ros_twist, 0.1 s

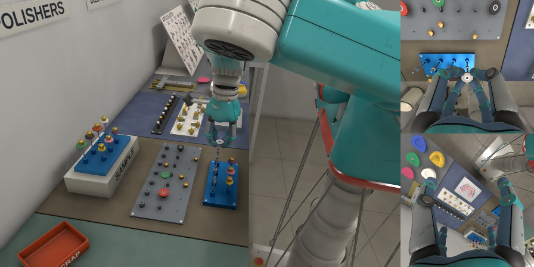R 355 -223 1182, 0 0 -100, 0 100 0, 126, tips 0 -73 123, 72 0 123, 0 72 123, -72 0 123. L 376 110 948, 1 0 -100, 78 -63 1, 17, tips 0 15 123, 15 0 123, 0 -15 123, -15 0 124. Camera 293 676 1341, 20 -81 -55, -96 -26 4

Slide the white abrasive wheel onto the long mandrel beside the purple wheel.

right_twist: {linear: {x: 0.000, y: 0.000, z: 0.000}, angular: {x: 0.00, y: 0.00, z: 0.00}}
right_gripper: {position: 0.126}
right_thumb: {thumb_x: 0.000, thumb_y: 0.000, thumb_z: 0.000}
right_index: {index_x: 0.000, index_y: 0.000, index_z: 0.000}
right_middle: {middle_x: 0.000, middle_y: 0.000, middle_z: 0.000}
right_ring: {ring_x: 0.000, ring_y: 0.000, ring_z: 0.000}
left_twist: {linear: {x: 0.006, y: -0.002, z: -0.014}, angular: {x: 0.00, y: 0.00, z: 0.00}}
left_gripper: {position: 0.002}
left_thumb: {thumb_x: 0.000, thumb_y: 0.000, thumb_z: 0.000}
left_index: {index_x: 0.000, index_y: 0.000, index_z: 0.000}
left_middle: {middle_x: 0.000, middle_y: 0.000, middle_z: 0.000}
left_ring: {ring_x: 0.000, ring_y: 0.000, ring_z: 0.000}
